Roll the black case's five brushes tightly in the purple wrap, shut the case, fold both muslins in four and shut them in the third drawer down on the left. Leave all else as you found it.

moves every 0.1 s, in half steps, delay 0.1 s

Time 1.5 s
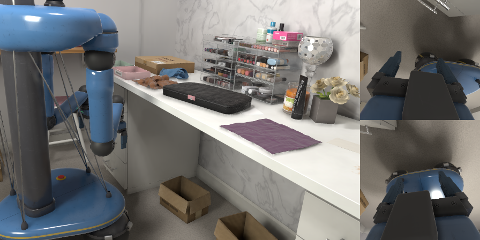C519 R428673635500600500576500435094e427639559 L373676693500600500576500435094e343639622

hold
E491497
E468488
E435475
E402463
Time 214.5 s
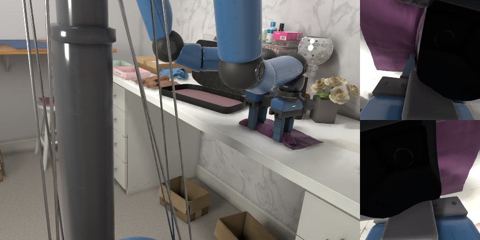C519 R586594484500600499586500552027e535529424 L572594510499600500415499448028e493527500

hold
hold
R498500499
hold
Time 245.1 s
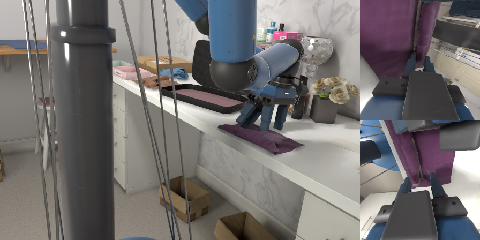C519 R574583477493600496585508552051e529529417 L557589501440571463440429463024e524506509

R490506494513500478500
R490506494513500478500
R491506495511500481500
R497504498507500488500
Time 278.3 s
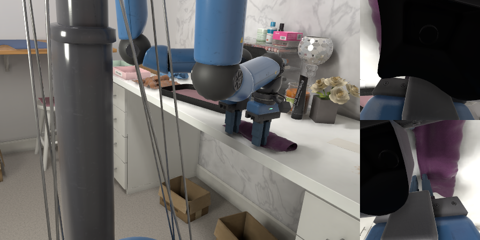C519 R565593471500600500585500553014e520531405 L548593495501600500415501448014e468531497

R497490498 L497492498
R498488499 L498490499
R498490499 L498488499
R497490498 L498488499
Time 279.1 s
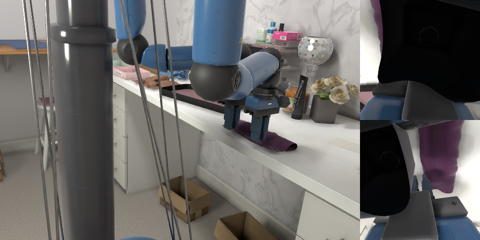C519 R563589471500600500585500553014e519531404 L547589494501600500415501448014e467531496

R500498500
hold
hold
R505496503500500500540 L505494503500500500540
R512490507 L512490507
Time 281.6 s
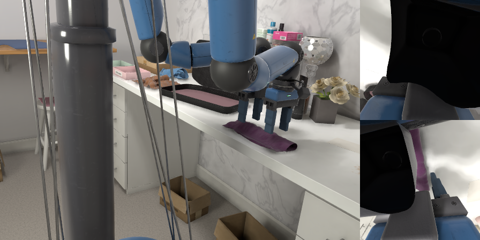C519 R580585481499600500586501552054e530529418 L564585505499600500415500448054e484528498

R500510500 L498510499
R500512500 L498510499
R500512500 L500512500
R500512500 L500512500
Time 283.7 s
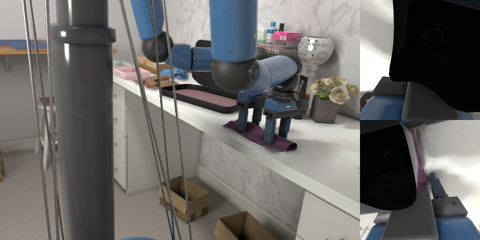C519 R580594481500600500586501552048e531529419 L564594505499600500415499448048e485528498

R500500500500500500497 L500500500500500500497
hold
hold
R498500499500500500497 L500498500500500500497
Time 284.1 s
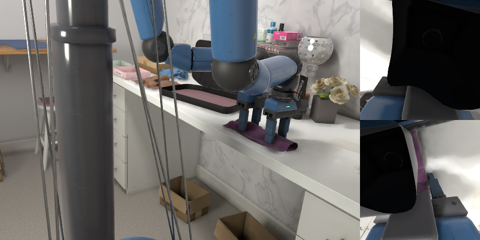C519 R580594481499600500586501552045e531529419 L564594505499600500415499448045e485528498

hold
R500498500501500498497 L500500500500500500497
hold
R500500500500500500497 L500500500501500498497
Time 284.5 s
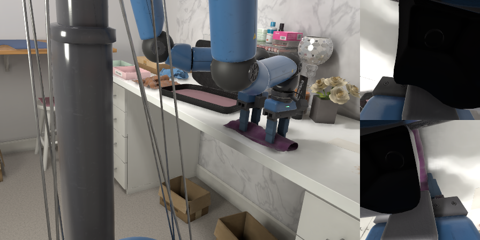C519 R580594481500600500586500552039e530529419 L564594505499600500415499448039e485528498

hold
L498500499
R500500500500500500497 L498500499500500500497
hold
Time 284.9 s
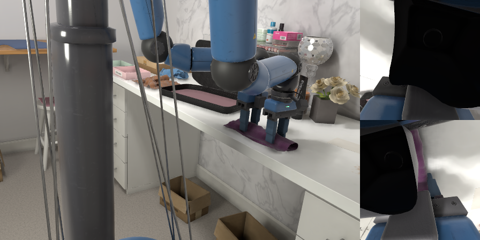C519 R580594481500600500586500552037e530529419 L564594505500600501415500448036e485528498

R500500500500500500497 L500500500499500502497
hold
R502500501500500500497 L498500499500500500497
hold
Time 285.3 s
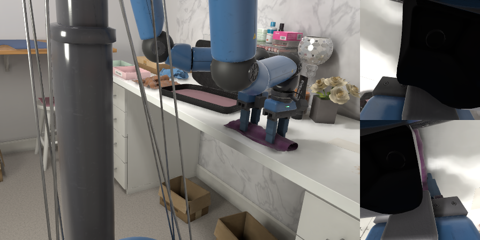C519 R580594481500600500585500552036e530529419 L564594505499600500415500447035e485528498

hold
R500500500
L500500500
hold
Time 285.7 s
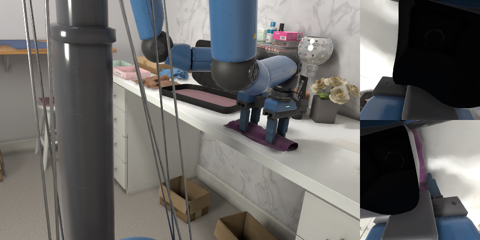C519 R580594481500600500585500552036e531529419 L564594505500600500415500447035e485528498

hold
hold
hold
hold
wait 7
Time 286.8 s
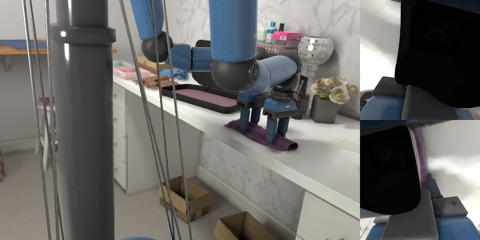C519 R580594481500600500585500552036e530529419 L564594505500600500415500447035e485528498

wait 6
R500498500
R500492500502500497500 L498492499499502497500
R500486500503500495500 L498484499501502494497
R498482499506500494497 L497482498504502493497
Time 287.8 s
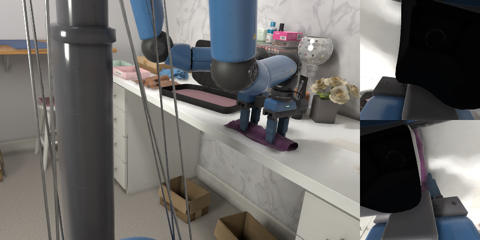C519 R580593481501600500585499552036e530529418 L564593505501600500415501448035e484528498

R498484499506500494497 L498484499504502493497
R498484499504500493500 L500484500504502493500
R500484500505500491500 L502484501504500493497
R500486500505500491497 L502486501505500491500
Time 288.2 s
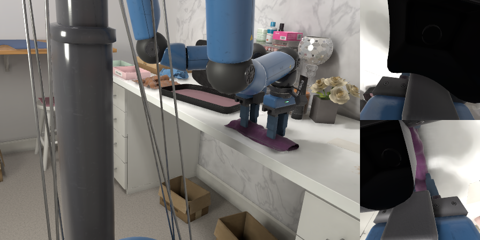C519 R580589481505600504585493552030e528529415 L564589505506600503414507449030e481529498

R500488500505500491500 L502486501505500491497
R500492500503500495497 L500492500503500495500
L500498500501500498497
R500500500500500500497 L500500500
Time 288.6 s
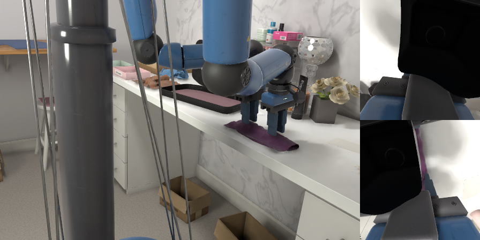C519 R580587481511599507585487552024e525530413 L564587505511599506415513449024e478530497

R500500500500500500531 L500500500500500500536
R500500500499500502500 L500500500499500502500
R500498500497500505500 L500498500497500505500
R500498500496500507500 L500498500496500507500
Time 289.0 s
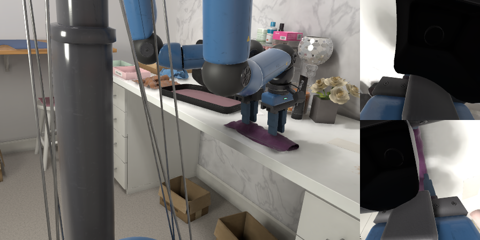C519 R580587481511599507585487552021e525530413 L564587505511599506415513449021e478530497

R500500500495500509500 L500498500496500507500
R500500500495500509500 L500500500496500507500
R500498500494500506500 L500498500495498509500
R499498497494500506500 L500498500495498509500
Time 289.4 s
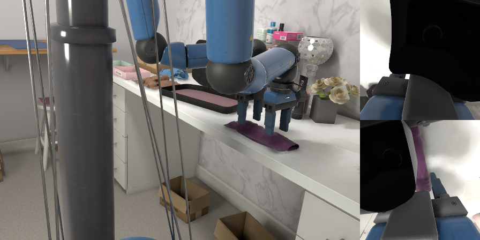C519 R580586481505600504585494552055e528529416 L564587505506600503414506449057e481529498

R500498500496500507500 L500498500496500507500
R500502500497500505500 L500502500497500505500
R500510500498500503500 L500508500
R500512500 L500514500
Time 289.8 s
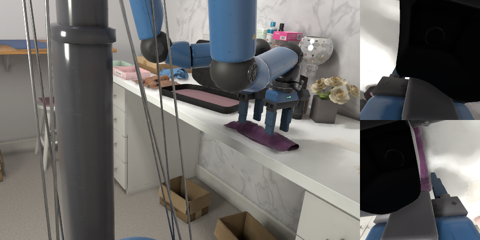C519 R580587481500600500585500552055e530529418 L564586505500600500415500448057e484528498

R500512500 L500514500
R498514499 L500512500
R500514500 L498512499
R500512500 L498512499
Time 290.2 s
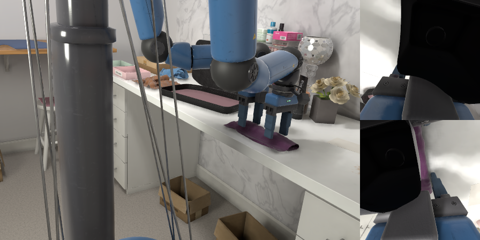C519 R580590481500600500585500552055e530529418 L564590505500600500415500448057e485528498

R500512500 L500514500
R500512500 L500514500
R500512500 L500512500
R500510500 L500508500
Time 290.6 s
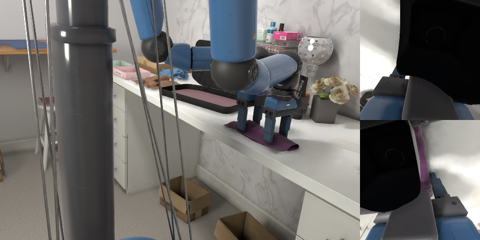C519 R580593481500600500585500552055e530529418 L564593505500600500415500448057e485528498

hold
hold
R500498500500500500492 L500500500500500500492
hold
hold
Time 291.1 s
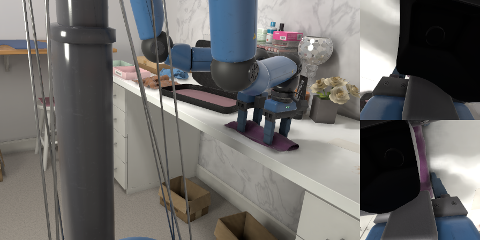C519 R580594481500600500585500552055e530529419 L564594505500600500415500448057e485528498

hold
hold
hold
hold
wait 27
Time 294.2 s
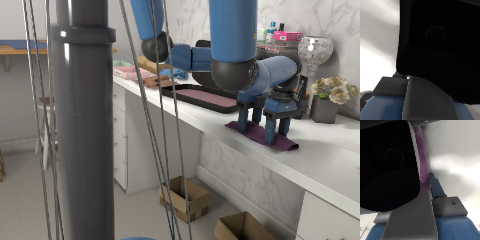C519 R580594481500600500585500552047e530529419 L564594505500600500415500448049e485528498

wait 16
R500500500500500500494 L500498500500500500490
L500498500500500500490
R500500500500500500492 L500500500500500500490
hold
hold
L500498500500500500504
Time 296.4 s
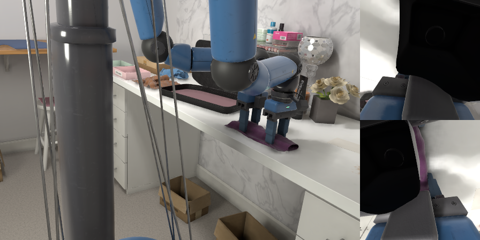C519 R580594481500600500585500552040e530529419 L564594505500600500415500448039e485528498

R498498499500500500497
R498498499500500500496 L500500500500500500497
R500500500
L498500499500500500495
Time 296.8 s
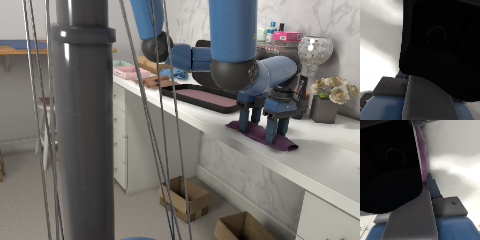C519 R580594481500600500585500552036e530529418 L564594505500600500415500448043e485528498

hold
hold
R500500500500500500497 L500500500500500500497
R500500500500500500505
